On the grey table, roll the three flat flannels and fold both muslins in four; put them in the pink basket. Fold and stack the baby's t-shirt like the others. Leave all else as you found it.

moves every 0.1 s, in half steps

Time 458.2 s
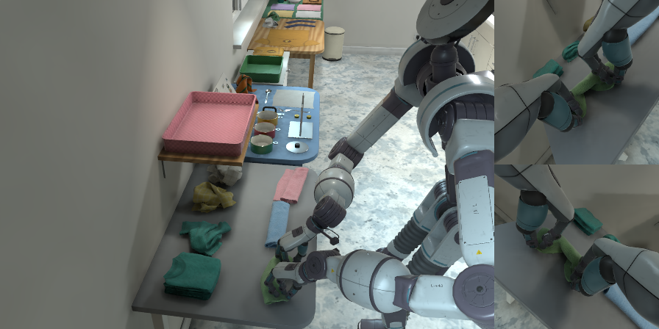C534 R537782515497600501400497494000t522548654i530564655m505566654e602738626 L530781483497600501586503450006t521451653i530433656m506417653e623677392

Rt500506499m500496500 Lt500496500i500507498
Rt500507499m500496500 Lt500496500
Rt500504499i500496499m501500500 Lt500494499
Rt501507498i499494498m501500500 Lt501495498m500499501
Rt501511496i499491497m500498499 Lt501492497i500506498m500500501
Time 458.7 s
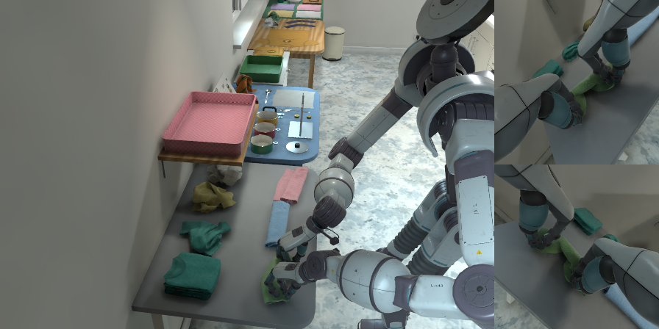C534 R538782515497600501400497494000t520551654i530562655m506563654e602738626 L530781483497600501586503450002t521449653i530436655m506417653e623677392

Rt502513495i499491496 Lt502489496i499509497m500501501
hold
hold
Rt503511497i499490497
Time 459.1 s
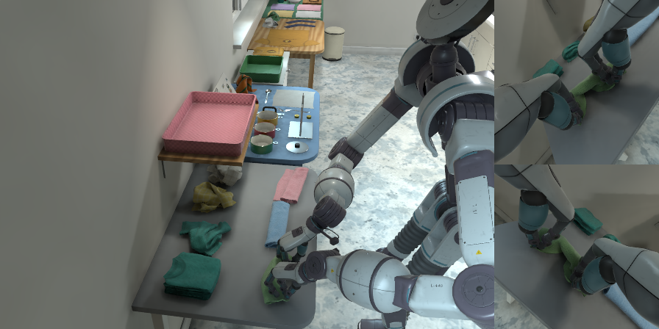C534 R537782515497600501400497494000t520552653i530563655m506562653e602738626 L530781483497600501586503450001t520448653i529436655m506417653e623677392

hold
hold
hold
R498494502500502498500e494496504 L500500496
R496486504500504498500e492496503 L498492496
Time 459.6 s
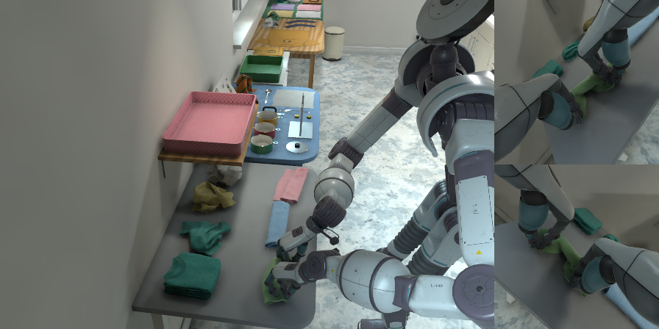C534 R538781515498600501400498494000t520552653i530563655m506562653e601738626 L530781483497600501586503450001t520448653i529436655m506417653e623677392

R494480504498504498500e494496500 L496486496500498496500
R496478504500504498500e496498498 L494480496500496496500t503490497i500509497
R499472508500506500500e496496500 L491472493
R501468512500508498500e496496502 L489468491500498498500t503489497m500501500
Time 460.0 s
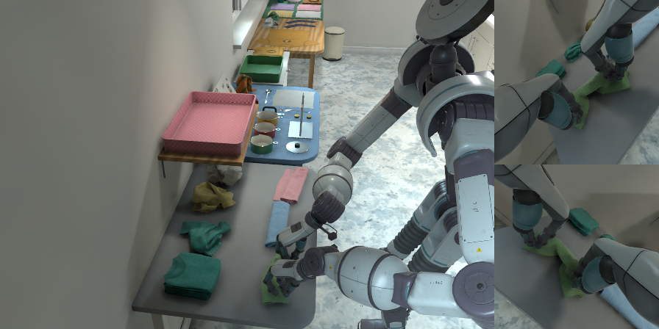C534 R537777516498600501400498498000t520552653i530563655m506562654e600737626 L529777482498600501587502451000t520448653i530436655m506418654e622674391

R501464518500508498500 L489464487500496498500
R501464518500508498500t502500500i500500499m500502501 L489464487498496498500i499510496
R501464516500508498500i500501500 L489464487498496498500
R501468516500508498500 L489466489i499509497
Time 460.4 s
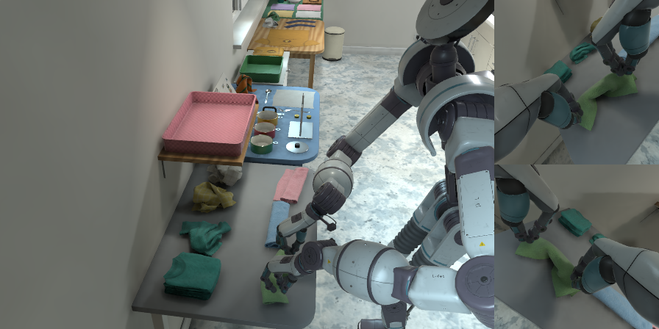C534 R537769519500600500400500503000t520551653i530565655m506563654e600736627 L527770480500600500589500453000t520447653i530436655m506419654e621668390

R501478510t501502499i500498499 L493478490t502496498i500502498m500499500
Lt502498499i500502499
Li500501499
Rt502503500 Lm500499500
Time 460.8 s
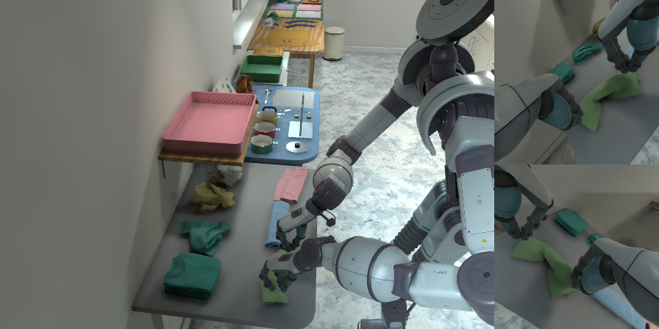C534 R537766521500600500400500505000t520551653i530565655m506564654e600736627 L526767479500600500589500454002t519450653i530438655m506418654e621665389

Ri500497499 Lt502496498
Lt501496498
Rt501501499i500498499
R500500500500502500500i500499499 Li501498500
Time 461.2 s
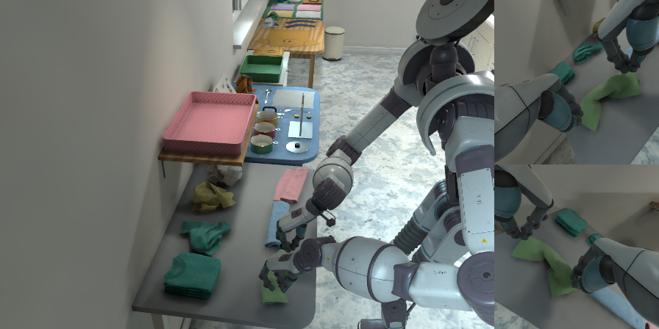C534 R537766521500600500400500505000t520552653i531565655m506564654e600736627 L526767479500600500589500454003t519451653i530439654m506417654e621665389

Li501497500
R500502498500500502500t501500500 L500502500t501508500i501487501m500510501
R498504496502498506500t501492501i500507501m500508501 L500504504502500506500t501511500i502483501m500507501
R496504494505496510500t501480501i501517501m500516501 L500504506503502510500t501514500i500484500m500501500
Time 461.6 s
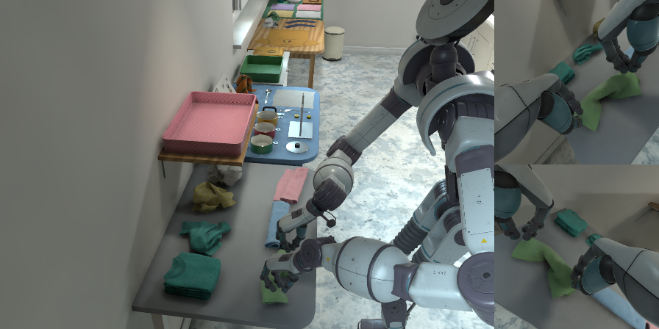C534 R537767520498600500400498506000t521550653i531567655m506566655e600736627 L526767479498600500589501454010t520457653i531429655m506424655e621666389

R495504492505496512500t501475500i499520500m500519500e490494501 L501504508503504514500t501512500i499487499m500493499
R495504492503498514500i499517500m500514499 L501504508503504514500t501511501i499489500m500490500
R495506492503498514500i499510499m500512499 L503508510503502514500t500510500i499489500m500489500
R495506492505496514500t500497500 L501506508503502514500t500507500
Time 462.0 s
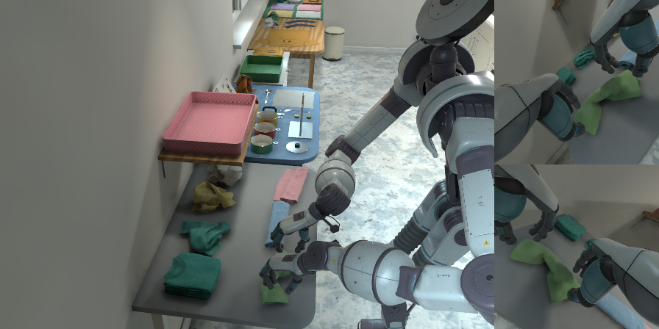C534 R535767519489599503401489503042t521526653i530589655m505587654e598736627 L525768480489599502587511452038t521471653i530413655m506413654e623667389

R495506492505496512500 L501504508503504514500
R493506492505498512500 L501504508503504514500t501501500
R493506492503498512500 L503506510503504512500
R493504492503496514500 L501506508503502512500
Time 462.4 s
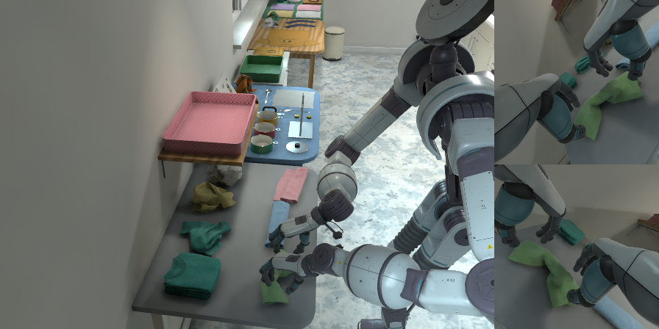C534 R534768517481598506402481501046t521525653i530591654m505591654e598735626 L525769482480598505585519450045t521475653i530409655m506410654e627670389

R496506494505496514500 L501506508503502514500
R496506494505496514500 L503508508505504514500e524524504
R493506492503496514500 L503506508505504514500e524526506
R493504492503496514500 L499506508503502514500
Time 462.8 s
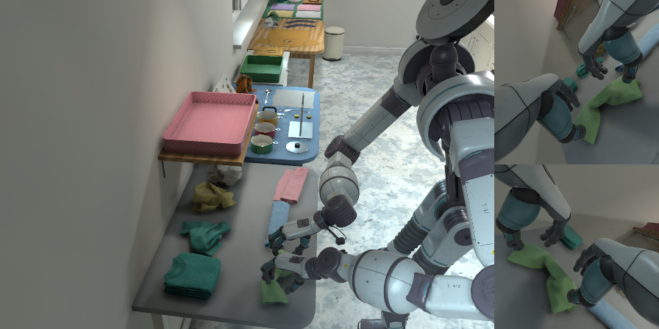C534 R532769516471595508404471497046t521525653i530591654m505591654e597735626 L525769484471595508581529449045t521475653i530409655m506410654e631675390

R494506494505498512500 L501508508503502514500
R496508494505498512500e492496497 L500508506503502512500
R498512496503498510500 L502512502503502510500
R500518498 L502518502
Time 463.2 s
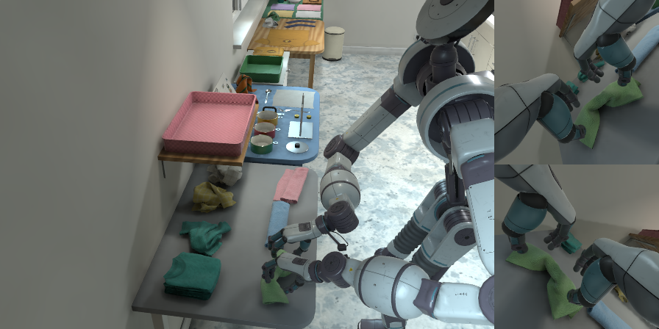C534 R531771515463592510407463495046t521525653i530591654m505591654e596735626 L525771485464593510578536449045t521475653i530409655m506409654e638682392

R502522500500500504500 L502520502500500504500
R500520500500500506500 L500520502500500506500
R500520500502500506500 L502522502
R500516500 L504518502500500504500
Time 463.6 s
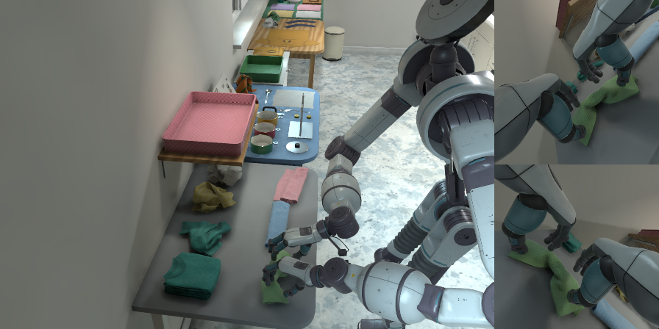C534 R531775515460591511408460495046t521525653i530591654m505591654e598736625 L525775486461591511576539449045t521475653i530409655m506409654e643689395

R502510498500500502500 L500508500
hold
hold
hold
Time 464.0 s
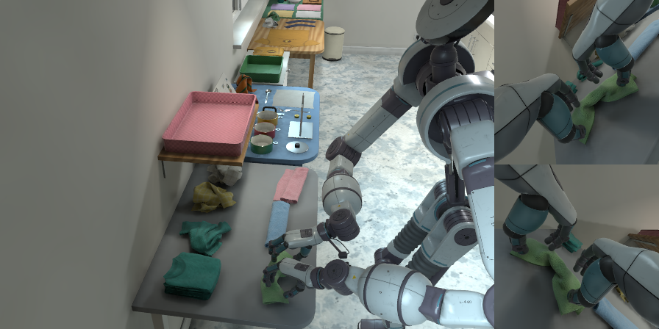C534 R531776515459591511409460495046t521525653i530591654m505591654e599736625 L525776486460591511576540449045t521475653i530409655m506409654e644691396

R506502500 L500502494
R514502499 L499502486
R518502499 L499502482
R516502499e502502500 L499504484
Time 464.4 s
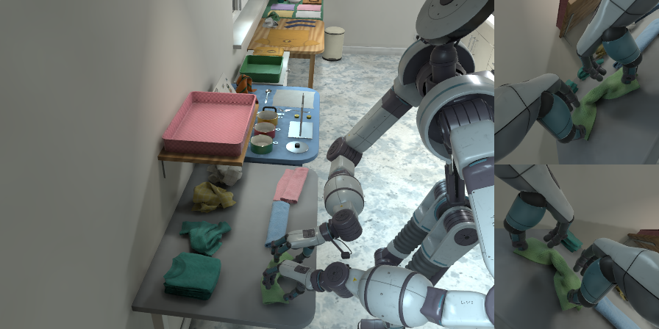C534 R533776515459591511409460495046t521525653i530591654m505591654e600737625 L525777483460591511576540449045t521475653i530409655m506409654e645690395

R510508499 L499508490
R504512500 L500510496
R502514500 L500512500
R502512500 L500510500
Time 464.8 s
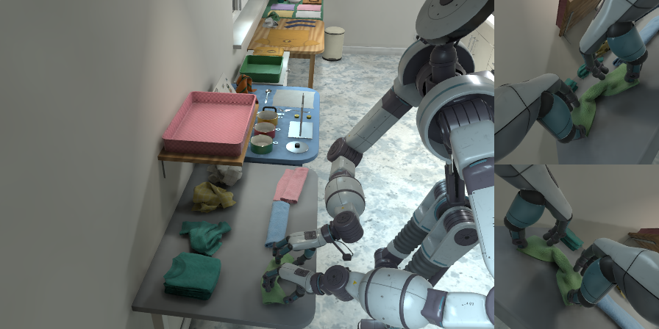C534 R534778515459591511409460495046t521525653i530591654m505591654e600737625 L525779482460591511576540449045t521475653i530409655m506409654e645691396

R504508504500502500500 L500508494502498500500
R505502508 L499504488
R503502510498504500500 L499504484502496500500
R501500510 L497502484t499503501
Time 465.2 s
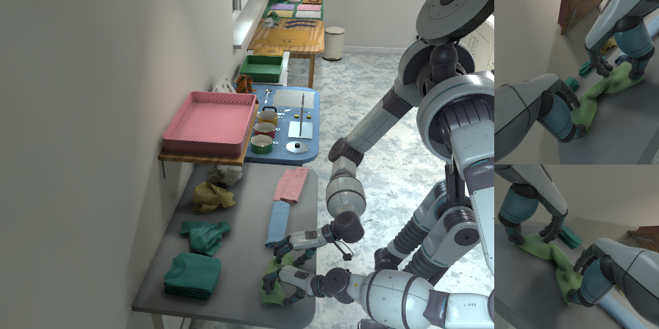C534 R535779516460591511409460497044t522526653i530591654m505591654e601738626 L525779480460591511577540451043t522473653i530409655m506409654e647691396

R503500510498504500500 L497502484502496500500
R503500510 L497502482502496500500
R503502510500504502500 L497504484502496500500t499503500
R503500510500504502500t499498500e500498506 L497504484
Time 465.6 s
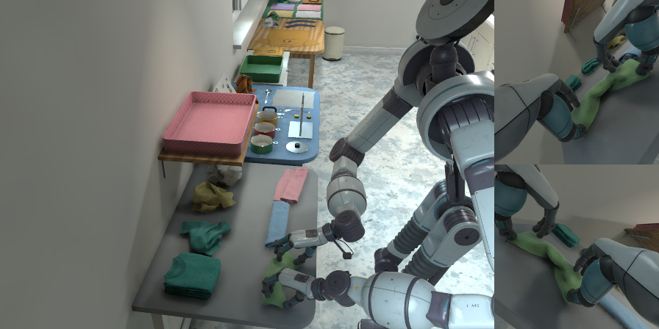C534 R536779518459591512409459499044t522526653i530591654m505591654e603738627 L524779477460591511578541453043t522473653i530409655m506409654e648691396

R505502508498504500500 L497504484502496500500t499505500
R503500508t499497500 L497502484t499505501
R503502510498504500500 L499504484502496500500t499505501
R503500510 L499504484
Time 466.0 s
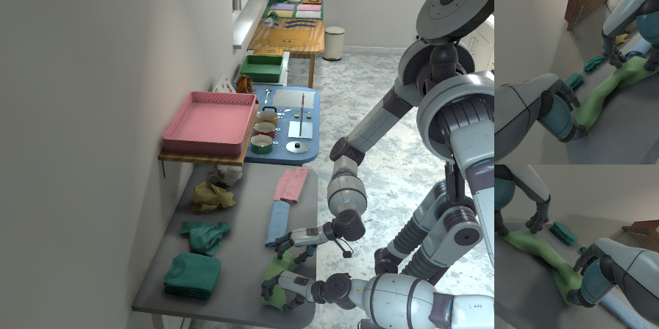C534 R537779520460591511409459502045t521525653i530591654m505591654e603738628 L524779474460591512579541455044t522474653i530409655m506409654e650691396

R503502510500504500500 L499504484500496500500
R503502510500504500500 L499504484500496500500
R503502508498504502500 L499504484502496500500t499505500
R503502508 L499504484
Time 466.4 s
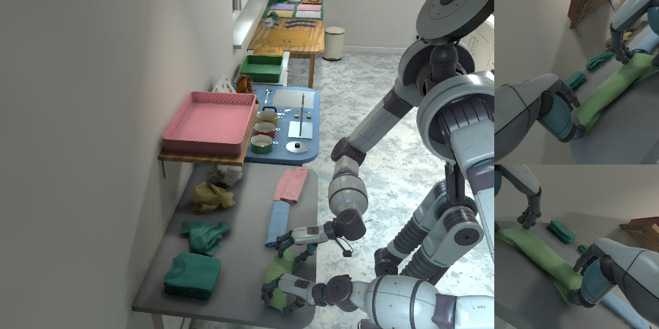C534 R537779522459591511409459505045t521525653i530591654m505591654e605739629 L523779472460591511581541458044t522474653i530409655m506409654e651691396

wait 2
L498504498t498505501
hold
R500500500t499500500i500499500m500499500 Lt499502500i500504499m500502500
R502496500500500498500t499504500i500496500m500496500 L502500496t499496500i500507500m500505500
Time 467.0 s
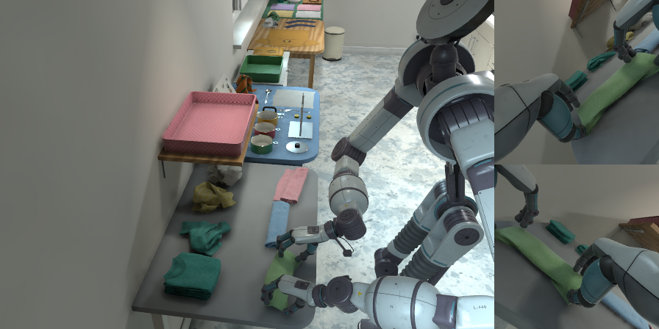C534 R538779522459591511409459505044t522526653i530591654m505591654e605739629 L523779471460591511581541458044t522475653i530410655m506410654e652691396

R506490500 L506494496500500498500t499495500i500506500
R508484497500500498500t500503500i500496500m500496500 L508488495i500504500m500505500
R508484497500500498500t500503500i500496500m500496500 L506484498498500498500t500499500m501500500
R503486492497500492500t500503500e491496493 L507486508497500492500t500497499i500504499m500501500
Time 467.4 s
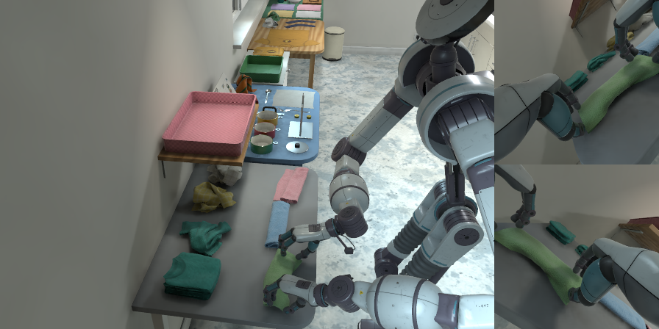C534 R539776522461591511408460505035t521530653i530585654m506586654e606739629 L525777470461591511581540458034t521470653i530416655m506415654e652688394

R499488486497502488500t500501500i500499500m501500500e489496487 L505486518497498488500t500499500i500501500m500501500e448448476
R493486482495502486500t500505500i500497500m500499500 L504486522497498484500t500499500i500501500m500501500e436442476
R493490482495502484500t500501500i500499500 L507490522497498484500t500495499i500502499m500501499e438444480
R495488482495500484500t500502500i500499500 L507488522497500484500t500499500i500499500m500501500e441452486
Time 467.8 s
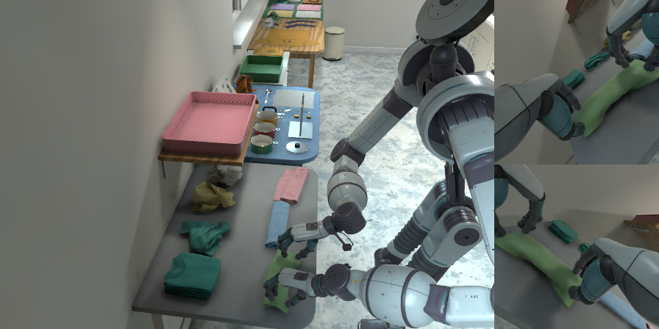C534 R539774519469595509405469507029t521534653i530582654m506584654e604739626 L526774474470595509585531458030t522467653i530419654m506416654e641677390

R497486482495500484500t500499500i500501500 L507486522495500484500
R497488482495502484500 L507486522495498484500
R495488484497502484500 L505486520497498484500
R497492490497500490500 L505494512
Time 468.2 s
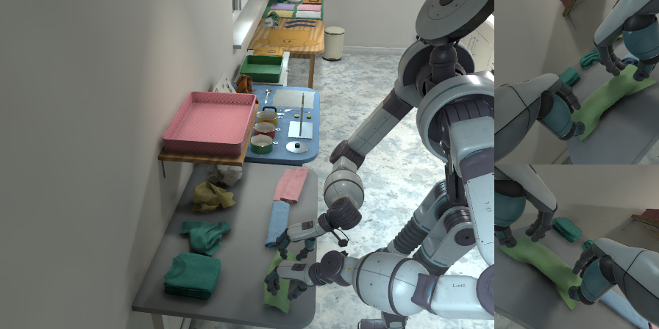C534 R538772515480598506402480509030t521533653i530583654m506583654e602739622 L528772478480598505588521458030t521467653i530417654m506417654e631671389

L502498504
hold
hold
hold
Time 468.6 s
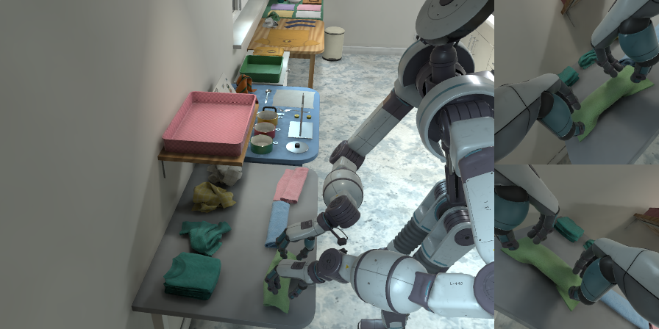C534 R538771515482598505402481509030t521533653i530583654m506583654e602739622 L529772478481598505589519458030t521468653i530417654m506417654e630670389

hold
R502506502500504498500t500497500i500503500m500503500 L500504500498500498500t500503500i500497500m500497500
R504510504498508496500 L502510500498500496500
R506514506498508496500 L504514498498500494500
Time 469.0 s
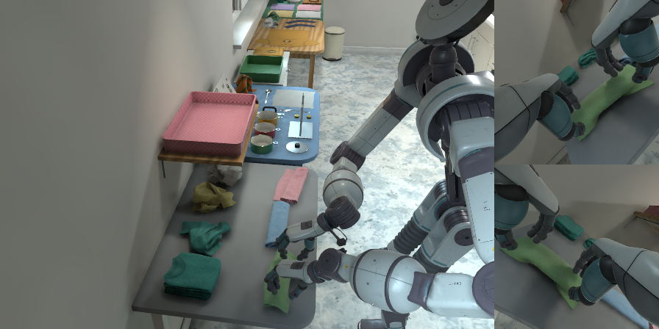C534 R539772515483598505402483511034t521531653i530585654m506586654e603740621 L529772478483598505589518458034t521470653i530415654m506415654e630670389

R506514506498508496500 L506514498500500494500
R506514506498508496500 L504512498500500494500
R506514506498510494500 L504514498
R505514508498508496500e508502497 L502514498498500496500
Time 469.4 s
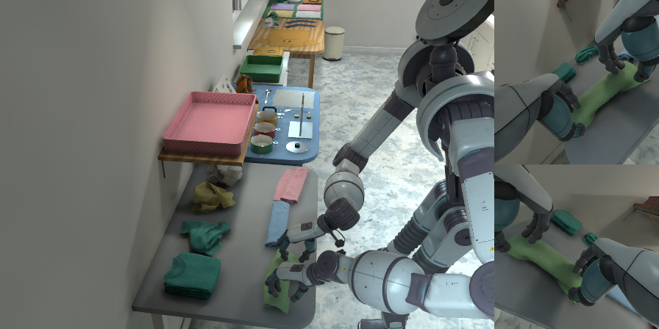C534 R540775516486599504403486518036t521530653i530586654m506586654e606741620 L530775478486599504589514458036t521470653i530414654m506414654e629671389

R504514506498508496500e506500500 L504514498498500496500
R504514504 L502512498
R504516502 L502516500500500498500
R502516502 L502516500
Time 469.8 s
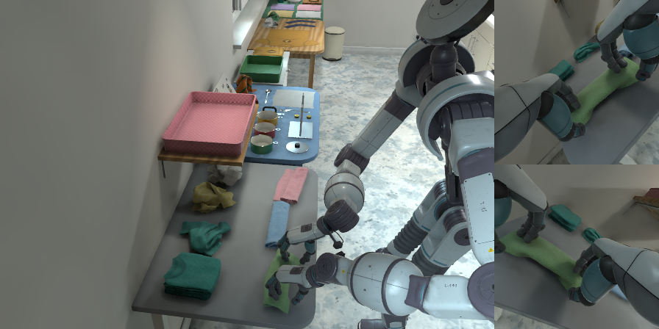C534 R541778517488599503403488521036t521530653i530586654m506586654e607742620 L530778478488599503590512458036t521470653i530414654m506414654e629672390

R500516500 L500516500
R500516500 L500516500
R500516500 L500516500
L500512500
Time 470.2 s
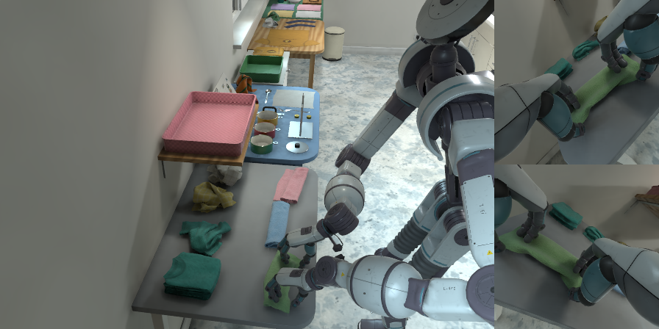C534 R541781517488599503403488521036t521530653i530586654m506586654e608742620 L530781478488599503590512457036t521470653i530414654m506414654e629675391

R500504500
hold
hold
Rt500504500i500498500m500497500 Lt500496500i500502500m500502501
Rt500505500i500496500m500496500 Lt500494500i500504500m500504500
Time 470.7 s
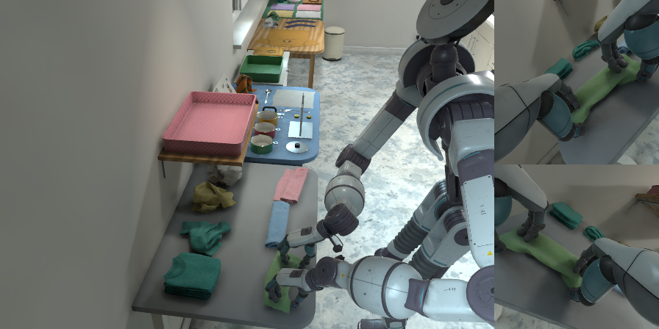C534 R541781517488599503403488521035t521531653i530586654m506586654e608742620 L530781478488599503590513457034t521470653i530415654m506415654e629676391

Rt500505500m500496500 Lm500504500
Rt500504500i500496500m500496500 Lt500496500i500504500m500505500
Rt500503500i500496500m500496500 Lt500496500i500505500
Rt500503500i500496500m500495500 Lm500504500
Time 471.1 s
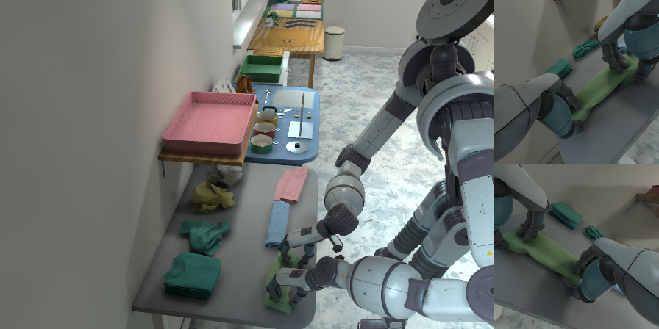C534 R541781517488599503403488521024t521536653i530581654m506581654e608742620 L530781478488599503590513457024t521463653i530419655m506419654e629676391

Rt500503500i500495500m500495500 Lt500496500i500505500m500505500
Rt500503500i500495500m500495500 Lt500496500i500505500
Rt500503500i500495500m500495500 Lt500496500i500506500m500504500
Rt500504500i500495500m500495500 Lt500496500i500506500m500505500
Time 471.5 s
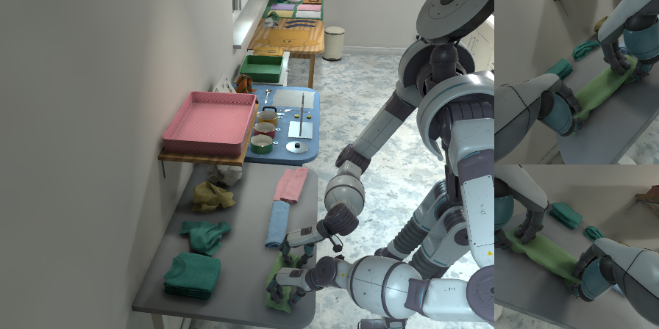C534 R541781517488599503403487521016t522540653i530576655m506576654e608742620 L530781478487599503590513457015t522459653i530423655m506423654e629676391

Ri500495500m500495500 Lt500496500i500507499
Rt500504500i500494500m500495500 Lt500496500i500507499m500505500
Rt500504500i500494500m500495500 Lt500496500i500507499m500505500
Rt500504500i500493500m500494500 Lt500496500i500506500
